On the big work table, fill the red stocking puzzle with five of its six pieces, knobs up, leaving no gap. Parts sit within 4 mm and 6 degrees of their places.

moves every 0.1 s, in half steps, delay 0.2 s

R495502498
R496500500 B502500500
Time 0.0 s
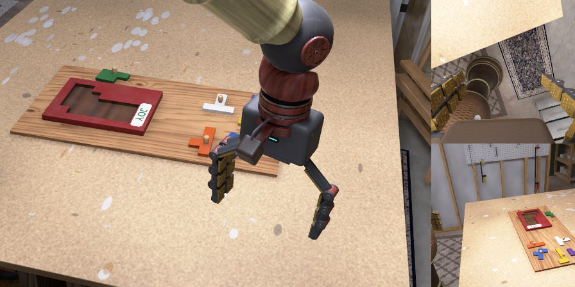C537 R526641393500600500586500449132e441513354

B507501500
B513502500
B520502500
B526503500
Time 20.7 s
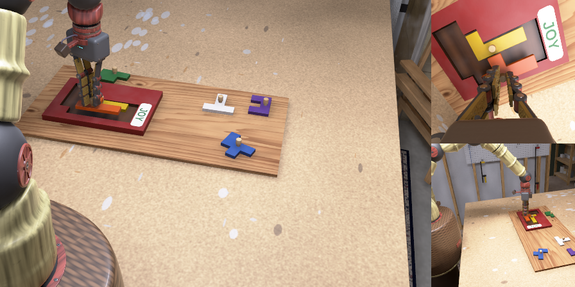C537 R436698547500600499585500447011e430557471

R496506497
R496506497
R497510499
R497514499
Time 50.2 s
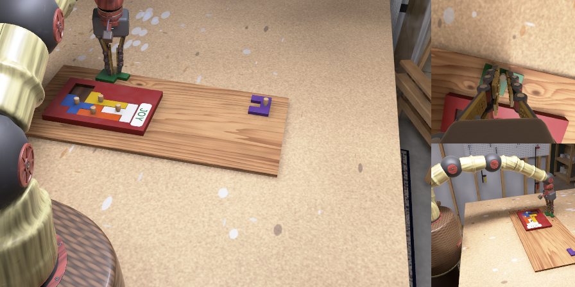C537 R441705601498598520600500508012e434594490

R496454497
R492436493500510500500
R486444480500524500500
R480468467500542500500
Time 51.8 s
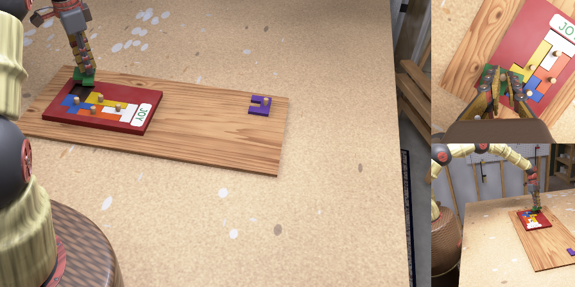C537 R427691575519598508536500407011e419570479

R492518493
R496518495
hold
hold
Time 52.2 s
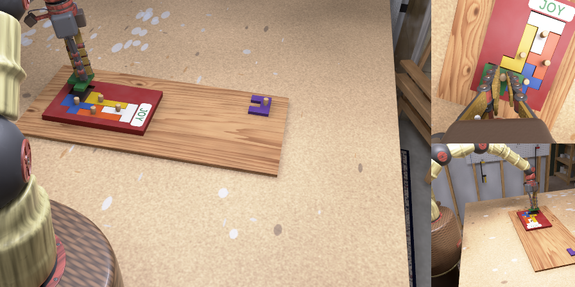C537 R425693571520598503517500402011e418570479

hold
hold
R497518499500502500500
R497532499500504500500
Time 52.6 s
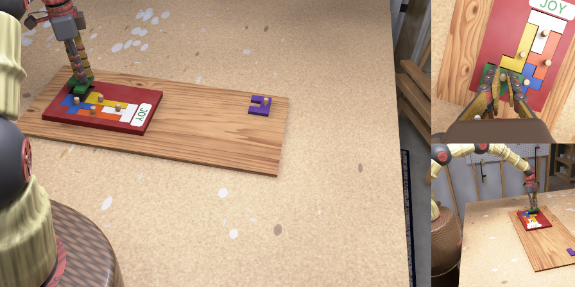C537 R425694571520598503518500402011e418571479

R496534497
R497520499
R497510499
R496508497
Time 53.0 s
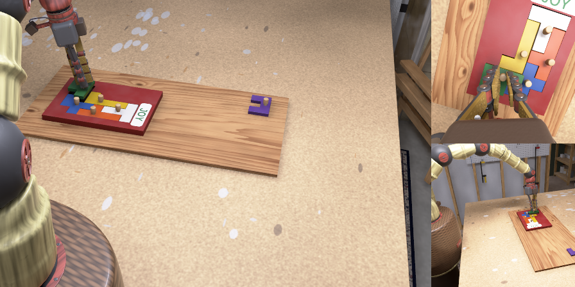C537 R425699571520598503516499401011e418574481

R497508499
R497508499
R497514499
R497520499
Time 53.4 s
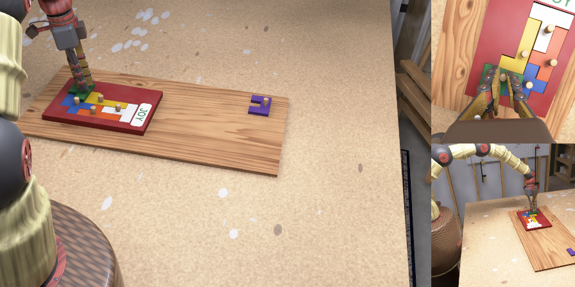C537 R425701570520598503516500401011e418575481

R499520498
hold
hold
R501496497
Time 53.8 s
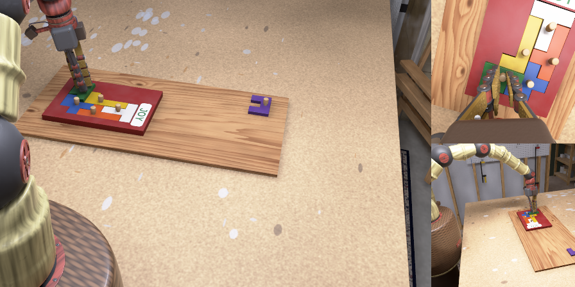C537 R425701571519598503516500401011e417576482

R501480497
R499478498
hold
hold
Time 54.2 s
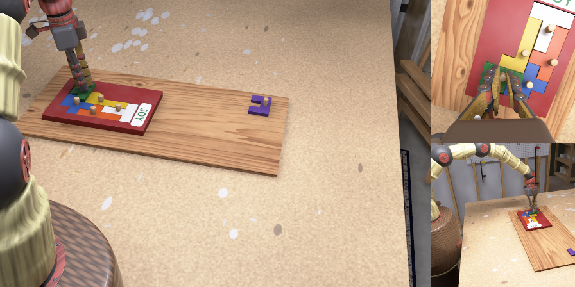C537 R425700571519598503516499401011e418575481

hold
R497502499
hold
R497500499502500504500
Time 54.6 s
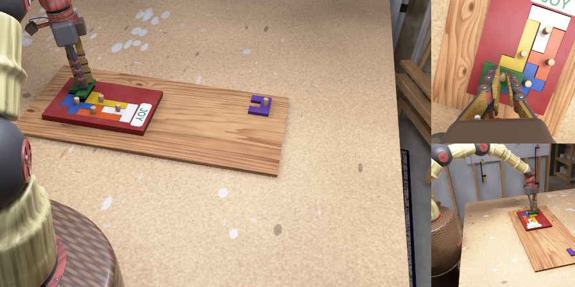C537 R425698570520598503516500401011e418573480

R497500499501500513500
R499500498503500521500
R502502499502500523500
R500500500502502519500
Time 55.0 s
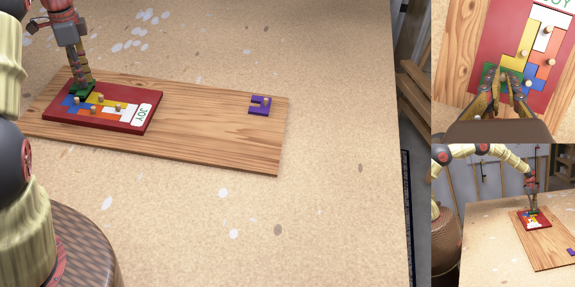C537 R425698571516599504516501401011e419572480

hold
hold
hold
hold
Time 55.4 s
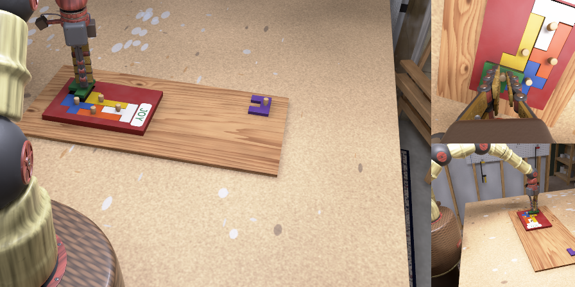C537 R426698571503600505515504401011e424570479

hold
R499504498
R498504496
hold
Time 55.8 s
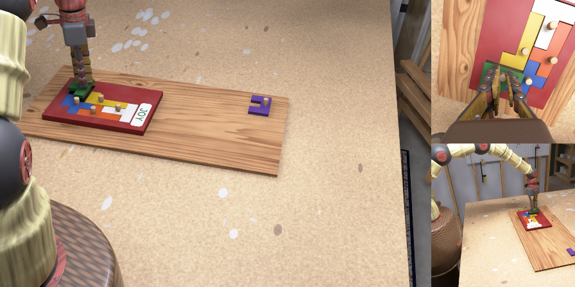C537 R426698571504600505515504401011e424570479

hold
hold
R496508500500498500500
R496512500
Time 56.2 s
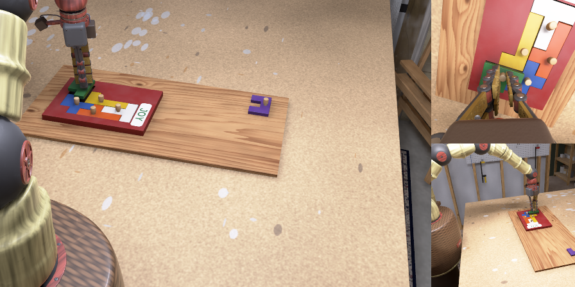C537 R426698570504600505515504401011e424570479

R496514500
R497510499
R496508497
R497508499
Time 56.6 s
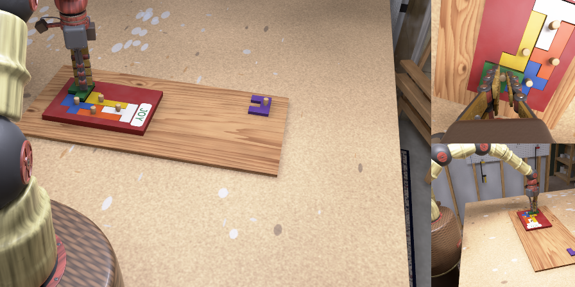C537 R425700570504600505516504401011e424572480

R497512499
R497518499
R497512499
hold
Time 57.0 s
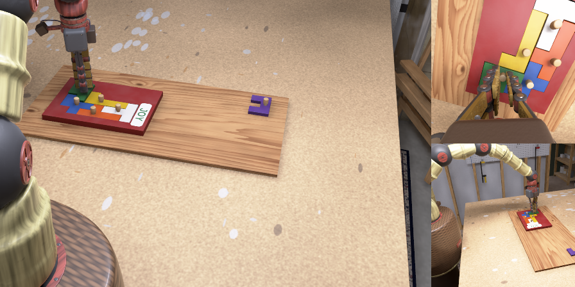C537 R426702570504600505516504401011e424573480

hold
R497502499499500498529
hold
hold
hold
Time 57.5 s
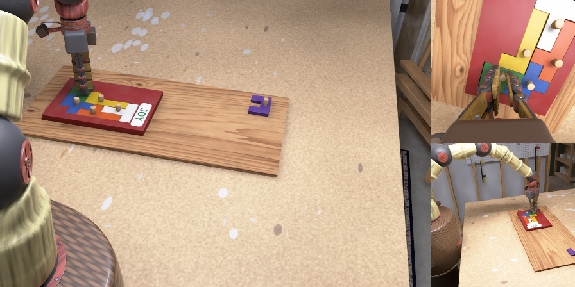C537 R426703570504600505516504401011e424574481

hold
hold
hold
hold
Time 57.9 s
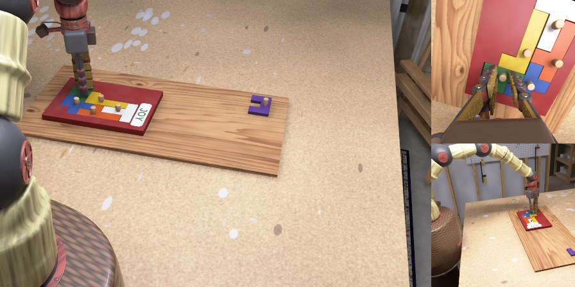C537 R426703570504600504516504401026e424574481

hold
hold
R496486497
R496458497
R497440493
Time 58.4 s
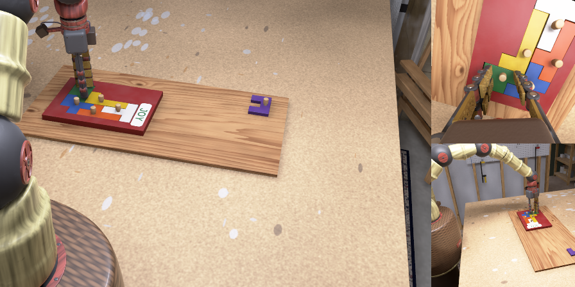C537 R426703570504600504516504401040e424574481

R494442483
R494444468496500500500
R494428459
R495418456496500500500
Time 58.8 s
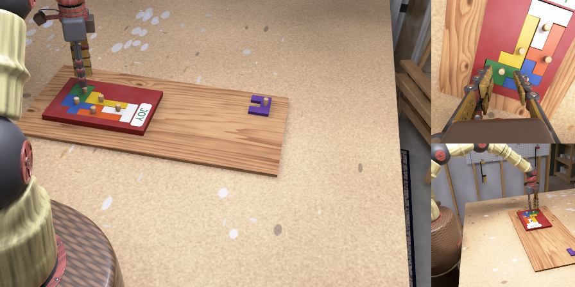C537 R425693569504600505516504401040e423566477

R494422454
R493438461495500498500
R494454474
R496474486
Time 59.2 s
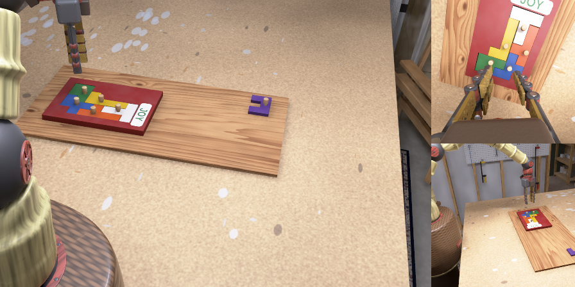C537 R425677560504600503516502401040e423552469

hold
hold
R497502499
hold
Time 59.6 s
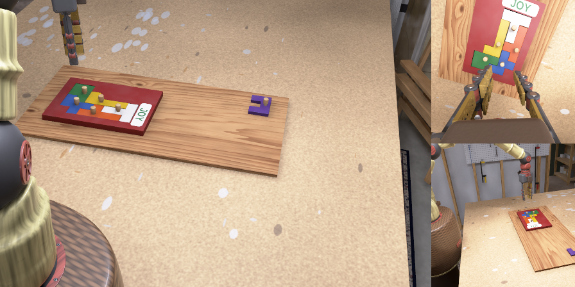C537 R424671556504600501516500401040e423548465

hold
hold
R496500500
hold
hold
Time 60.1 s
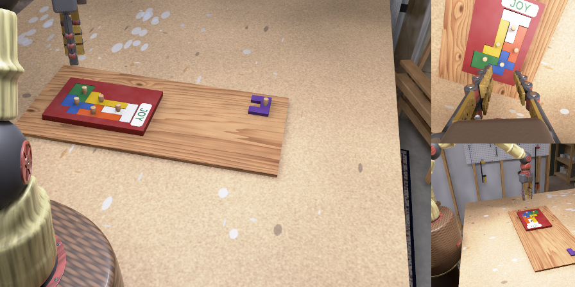C537 R425671556505600501516500401040e423548465

hold
hold
hold
hold
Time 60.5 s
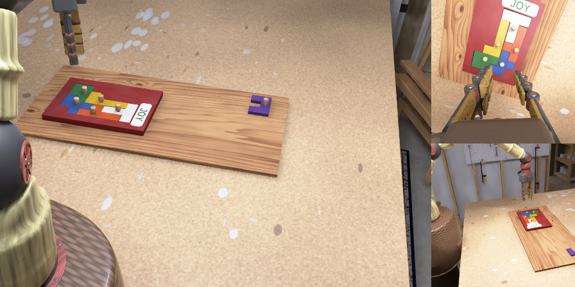C537 R424671556504600501516500401040e423548465

hold
hold
hold
hold
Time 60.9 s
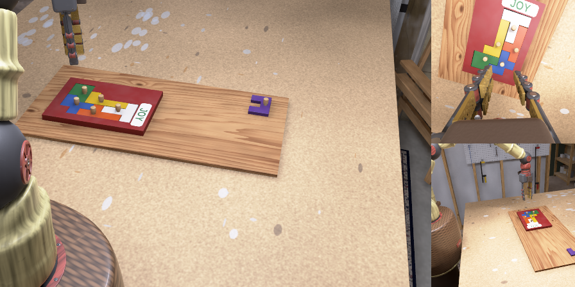C537 R424671556504600501516500401040e423548465

done
